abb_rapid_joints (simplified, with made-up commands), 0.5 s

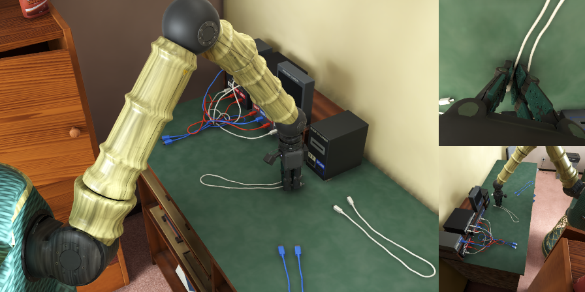R joints 152 23 -38 110 -1 -31 32, 535 -676 839, 2 -6 -100, 96 26 0, 10. Torso joints 495. Base. Camera -583 -614 1862, 78 11 -62, 11 -99 -3
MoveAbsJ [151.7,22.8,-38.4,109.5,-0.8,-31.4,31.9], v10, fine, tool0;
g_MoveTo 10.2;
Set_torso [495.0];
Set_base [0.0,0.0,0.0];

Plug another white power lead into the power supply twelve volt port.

MoveAbsJ [155.0,18.6,-37.4,107.8,-0.5,-38.3,31.6], v150, fine, tool0;
g_MoveTo 0.0;
